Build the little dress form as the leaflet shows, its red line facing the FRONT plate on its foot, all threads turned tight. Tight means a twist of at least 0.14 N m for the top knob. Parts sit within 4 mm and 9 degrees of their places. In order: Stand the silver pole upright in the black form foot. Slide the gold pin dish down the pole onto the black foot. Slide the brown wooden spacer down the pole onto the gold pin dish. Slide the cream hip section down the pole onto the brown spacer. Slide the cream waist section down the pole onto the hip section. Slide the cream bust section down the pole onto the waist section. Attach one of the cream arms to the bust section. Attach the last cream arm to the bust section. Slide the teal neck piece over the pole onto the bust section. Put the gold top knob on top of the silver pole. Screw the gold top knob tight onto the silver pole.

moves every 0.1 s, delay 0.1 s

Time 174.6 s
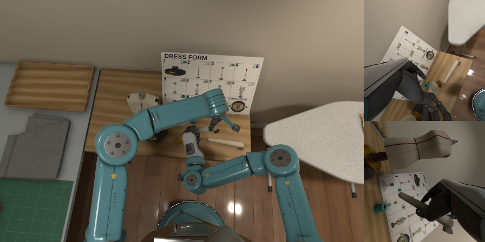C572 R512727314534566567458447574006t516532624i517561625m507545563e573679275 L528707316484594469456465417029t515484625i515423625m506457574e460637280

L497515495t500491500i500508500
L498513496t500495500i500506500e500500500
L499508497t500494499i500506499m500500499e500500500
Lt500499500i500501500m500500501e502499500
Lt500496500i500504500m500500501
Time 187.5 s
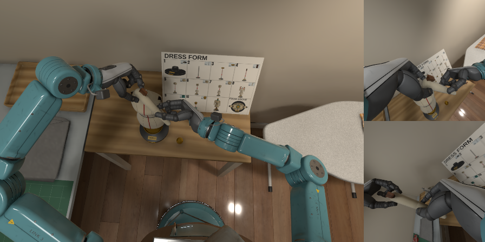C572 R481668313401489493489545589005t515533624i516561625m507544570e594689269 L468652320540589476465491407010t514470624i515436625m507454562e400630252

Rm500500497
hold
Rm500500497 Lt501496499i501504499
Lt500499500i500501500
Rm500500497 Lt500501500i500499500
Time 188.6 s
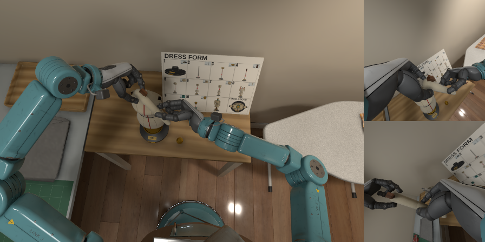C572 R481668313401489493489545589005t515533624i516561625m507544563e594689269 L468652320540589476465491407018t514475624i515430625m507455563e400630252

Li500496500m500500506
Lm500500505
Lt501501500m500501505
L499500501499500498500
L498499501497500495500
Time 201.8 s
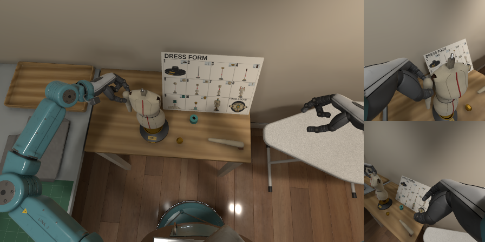C572 R585654301443582494490500599024t515519624i515574625m506543574e644657227 L448693338551585486478498403014t515473624i515432625m507455563e392659254

Li500495500m500502507
Li500497500m500501509
hold
L496496501m499499504
L489488503m499499502
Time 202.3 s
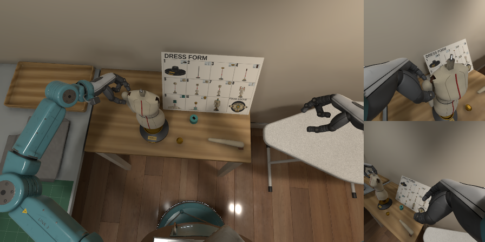C572 R585654301443582494490500599024t515519624i515574625m506543574e644657227 L448693338551585486478498403022t515479624i515427625m507457571e392659254

L482480504m500500502
L478475505
L484469505m500500501e504488503
L498461503e506483506
L515457500500499500500e508481507
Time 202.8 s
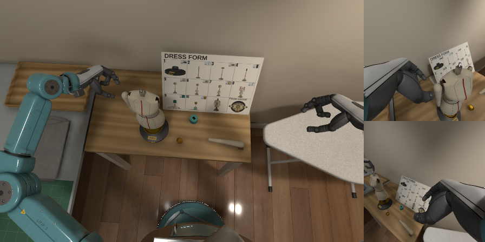C572 R585654301443582494490500599024t515519624i515574625m506543574e644657227 L440682340551585486478498403023t515480624i515427625m506457574e393656255

L530456498500499499500e510480507
L543461495
L553474491
L559489489500499499500
L560504488
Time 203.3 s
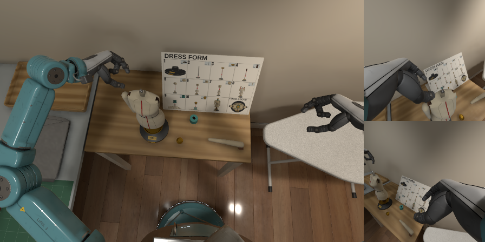C572 R585654301443582494490500599024t515519624i515574625m506543574e644657227 L457662338552585487479498402023t515480624i515427625m506457574e398646259

L557518487
L554528487500500499500e509500509
L550535487500499498500
L546540488
L543545488
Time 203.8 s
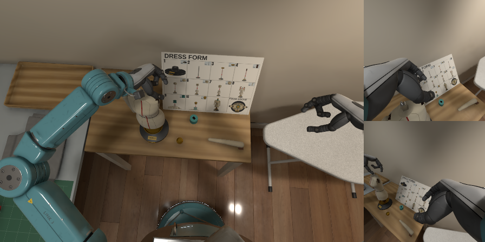C572 R585654301443582494490500599024t515519624i515574625m506543574e644656227 L486671332553584488480499402023t515480624i515427625m506457574e403646264

L539547489500500499500
L536549489e516513515
L534551489501499499500e517516515
L532553490e519523516
L530554491500500499500e520528515
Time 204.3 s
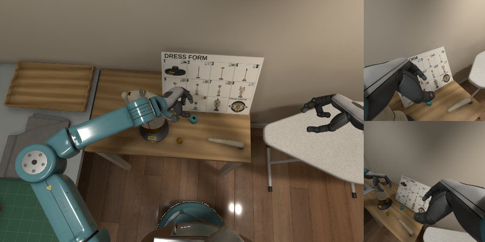C572 R585654301443582494490500599024t515519624i515574625m506543574e644657227 L507697326554583488481499402023t515480624i515427625m506457574e411653272

L528556491500500499500e522533514
R500500500 L527556492e522539511
L526557492500499499500e522542508
L524557493e524543505
L523556493e524543501
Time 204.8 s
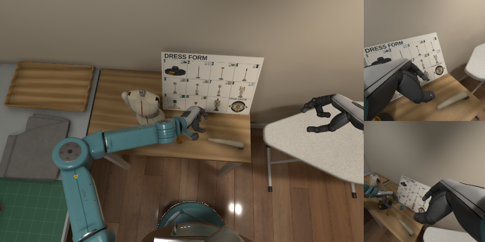C572 R585654301443582494490500599024t515519624i515574625m506543574e644657227 L522726321556582488481499402023t515480624i515427625m506457574e423670278

L522555493501499499500e524543498
L521549494
L518541495
L515530497
L512523497
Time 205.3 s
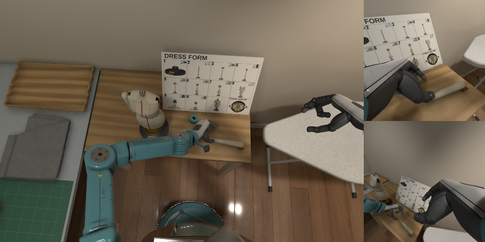C572 R585654301443582494490500599024t515519624i515574625m506543574e644657227 L533752317557582489482500402023t515480624i515427625m506457574e435691277

L509515498
hold
hold
hold
hold
hold
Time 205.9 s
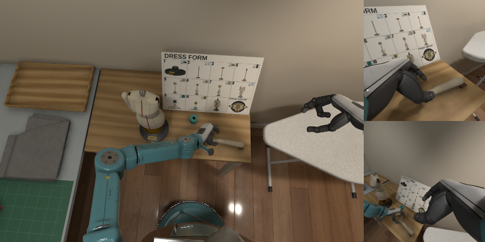C572 R585654301443582494490500599024t515519624i515574625m506543574e644657227 L537759317557582489482500402023t515480624i515427625m506457574e440696276

hold
L499500501
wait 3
L506509499
L512517498
L515520497
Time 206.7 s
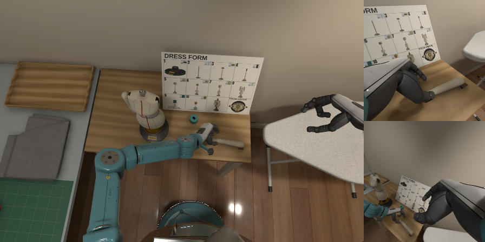C572 R585654301443582494490500599024t515519624i515574625m506543574e644657227 L537760317557582490482500402023t515480624i515427625m506457574e440697275

L513518497t500498500i500502500
L512517497t500492500i500508500e516509496
L510515498t500498500i500502500
L506508499t501493499i501507499m500500498
L502503500t500498500i500503500m500499500
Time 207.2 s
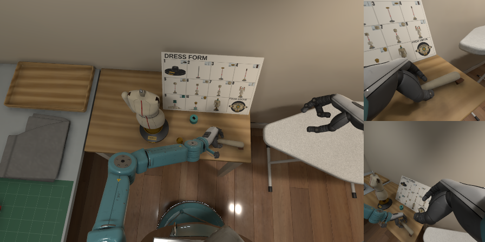C572 R585654301443582494490500599024t515519624i515574625m506543574e644657227 L544770315557582489482500402016t515475624i515432625m506457574e449703273

L500500500t500497500i500504500m500500501
Lt499498501i499503501m500500501
Lt500497500i500504500
Lt500496500i500505500
Lt500495500i500506500
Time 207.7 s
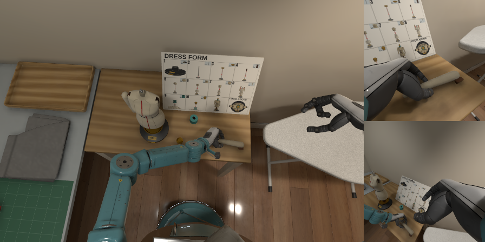C572 R585654301443582494490500599024t515519624i515574625m506543574e644657227 L544770315557582489482500402010t515472624i515436626m506456574e450704273

Lt500499500i500502500
Lt500493498i501508497m500500499
Lt501486495i503515494m500500497
Lt501482494i503518493
Lt502482494i503516494m500500497
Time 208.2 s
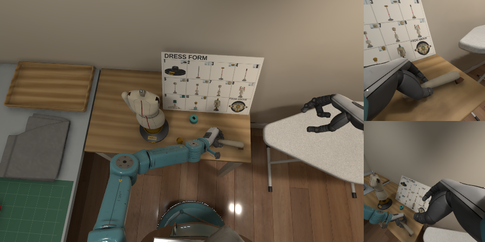C572 R585654301443582494490500599024t515519624i515574625m506543574e644657227 L544770315557582489482500402007t515470624i516440625m506456573e450704273

Lt502482494i503517494m500500497
Lm500500497
Lm500500497
hold
Li502518493m500500497
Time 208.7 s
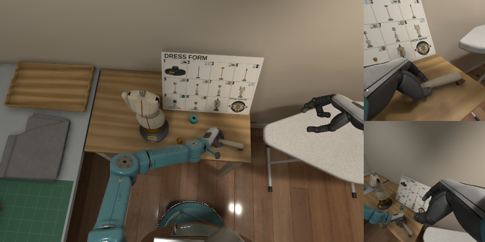C572 R585654301443582494490500599024t515519624i515574625m506543574e644657227 L544771315557582489482500402006t515469624i517439625m506456569e450704273

Rt500496500i499504500 L500494500
L500483500
Ri500504500 L499475500497498499500m500500497
L498471499491496496500
L496471497486494493500e487480509
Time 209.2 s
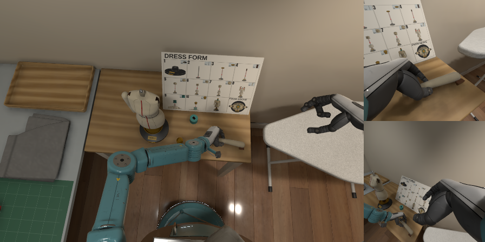C572 R585654301443582494490500599030t515516624i515578626m506543574e644657227 L544765315557581489483499401006t515469624i516439625m506456565e447701274

L494471495483493492500m500499499
L492471492481493491500
L491471491480494490500
R496502501501498501500 L489471490480495489500
R490505504503494504500 L487471488480496489500
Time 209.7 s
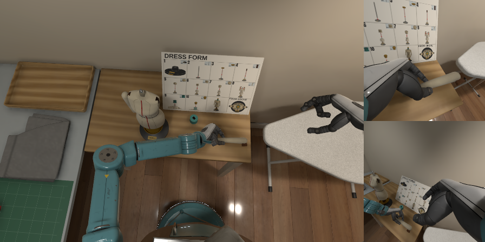C572 R585654301443582494490500599030t515516624i515579626m506543574e644657227 L541749311570566474492471405006t515469624i516439625m506455563e439691278

R482510507505489507500 L485471486480498488500e474482499
R474514510507484510500 L485471485480499487500
R468517512508481513500 L484470485481500486500
R465519513507479516500 L482469485483501484500
R463520513504479517500 L480468485484502483500
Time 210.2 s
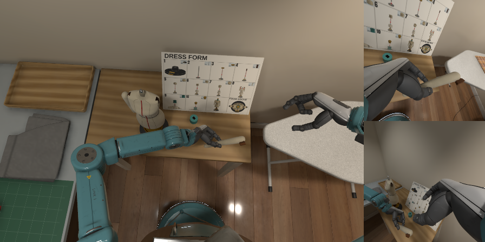C572 R574659305434574488469487594030t515516624i515579626m506543574e643662231 L534732304583537459486441420006t515469624i516439625m506455563e425684276

R461521513502479518500e479526533 L479468484486503482500
R460521512500479518500 L478467484488504480500
R460521510497478517500 L477466485490505479500
R461520506494478516500 L476466486493505478500
R463519502492479514500 L476468487495505479500
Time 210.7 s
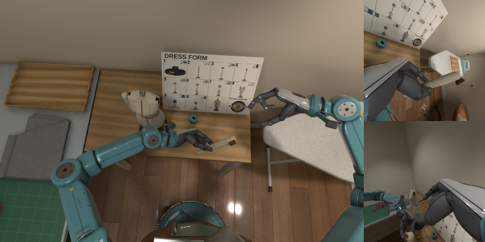C572 R554669310423551461442471576030t515516624i515579626m506543574e630676249 L523713296586498450461433437006t515469624i516439625m506455563e411692265

R468516496492483511500 L479472490498504481500
R474513491493487508500e473520513 L484478493499503485500
R481510488495492504500 L490486495500502491500
R485508488 L496494498500501496500
R490504490
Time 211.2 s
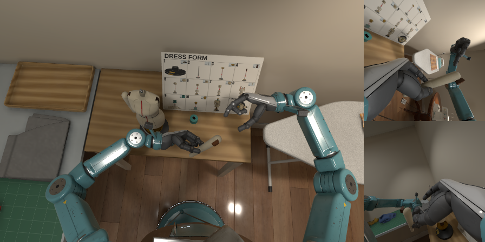C572 R539676307431531435428468562031t515516624i515579626m506543574e614688260 L513699291579472445440445442006t515469624i516439625m506455563e405700254

R496502495500500500500 Lt503483495
hold
R500500500
hold
hold
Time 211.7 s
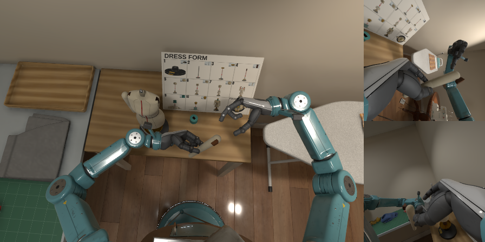C572 R536677305431530434428468561031t515516624i515579626m506543574e614689259 L513699291578471445439446442007t516469624i516440625m506455563e406700254

hold
L501500500
L501500499
hold
hold
hold
